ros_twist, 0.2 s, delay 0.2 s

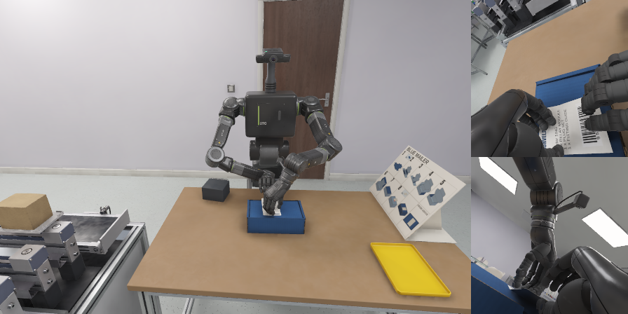R 470 -15 111, 91 -3 -40, 40 -1 92, 18, tips 15 29 125, 21 61 125, 4 62 125, -12 62 122, -28 65 109. L 547 -4 97, -9 9 -99, -42 90 12, 29, tips 15 -24 124, 21 -68 126, 4 -69 125, -13 -70 121, -27 -72 109. Base. Camera 1514 -89 727, -92 -7 -37, -7 100 -3

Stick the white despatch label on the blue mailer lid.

right_twist: {linear: {x: -0.013, y: -0.001, z: 0.000}, angular: {x: 0.00, y: 0.00, z: 0.00}}
right_gripper: {position: 0.017}
right_thumb: {thumb_x: 0.005, thumb_y: -0.001, thumb_z: -0.003}
right_index: {index_x: 0.000, index_y: 0.000, index_z: 0.000}
right_middle: {middle_x: 0.000, middle_y: 0.000, middle_z: 0.000}
right_ring: {ring_x: 0.000, ring_y: 0.000, ring_z: 0.000}
right_little: {little_x: 0.000, little_y: 0.000, little_z: 0.000}
left_twist: {linear: {x: 0.000, y: 0.000, z: 0.000}, angular: {x: 0.00, y: 0.00, z: 0.00}}
left_gripper: {position: 0.037}
left_thumb: {thumb_x: 0.000, thumb_y: 0.000, thumb_z: 0.000}
left_index: {index_x: 0.000, index_y: 0.000, index_z: 0.000}
left_middle: {middle_x: 0.000, middle_y: 0.000, middle_z: 0.000}
left_ring: {ring_x: 0.000, ring_y: 0.000, ring_z: 0.000}
left_little: {little_x: 0.000, little_y: 0.000, little_z: 0.000}
cmd_vel: {linear: {x: 0.000, y: 0.000}, angular: {z: 0.00}}
